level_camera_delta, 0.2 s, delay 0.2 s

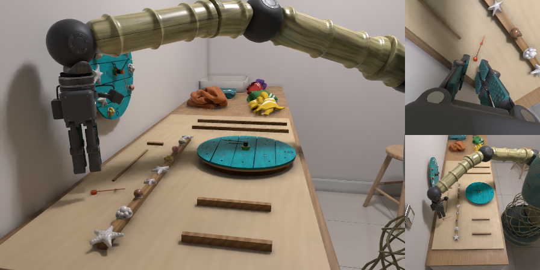R -237 233 616, 2 100 0, 27 -1 -96, 24. Base. Camera 317, 0 28 96, 100 1 0

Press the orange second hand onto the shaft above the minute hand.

R489529494501509502500 B500500500
